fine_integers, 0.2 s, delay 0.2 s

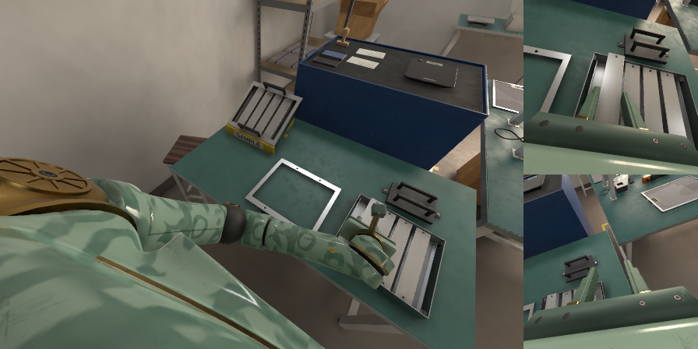R 527 -339 230, 80 -13 -58, -16 -99 0, 46. L 493 -78 63, 78 -6 -62, -8 -100 0, 37. Base. Head 35 52. Camera 145 43 574, 50 35 -79, 57 -82 0
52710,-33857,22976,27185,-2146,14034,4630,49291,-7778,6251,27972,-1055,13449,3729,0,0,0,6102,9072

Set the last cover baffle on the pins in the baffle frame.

52706,-33836,22990,27183,-2145,14036,4578,49471,-7739,5540,27545,-827,13650,2730,-5,0,2,6100,9072
